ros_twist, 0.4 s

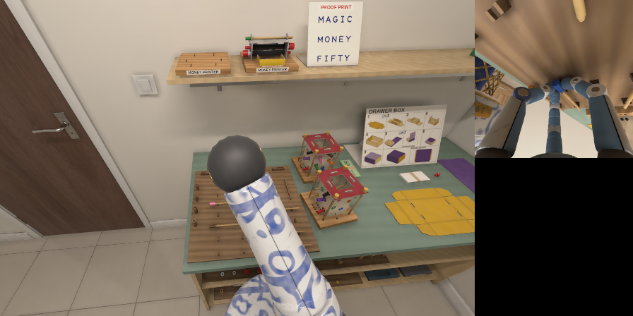R 377 14 828, -25 -37 -89, 62 -77 15, 7, tips 0 -6 145, 18 11 146, -5 5 146. Base. Head -2 43. Camera 23 149 1562, 73 -2 -68, -3 -100 0

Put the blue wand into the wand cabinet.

twist: {linear: {x: -0.032, y: -0.093, z: 0.056}, angular: {x: 0.00, y: 0.00, z: 0.00}}
gripper: {position: 0.000}
thumb: {thumb_x: 0.000, thumb_y: 0.000, thumb_z: 0.001}
index: {index_x: 0.001, index_y: 0.000, index_z: 0.002}
middle: {middle_x: 0.000, middle_y: 0.000, middle_z: 0.000}
cmd_vel: {linear: {x: 0.000, y: 0.000}, angular: {z: 0.000}}
head: {pan: 0.00, tilt: 0.00}
